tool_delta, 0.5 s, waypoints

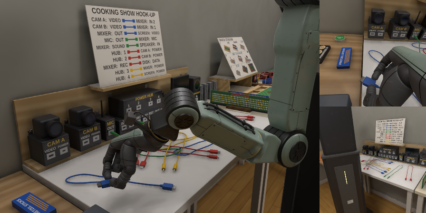R -122 354 562, -39 88 -29, -51 6 86, 6, tips 24 38 129, 24 71 131, 8 54 76, -13 52 67. Base. Camera 426, 0 27 96, 100 1 0

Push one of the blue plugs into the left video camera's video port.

R544593478469502550494t503523488i506477483m500500500r500500500
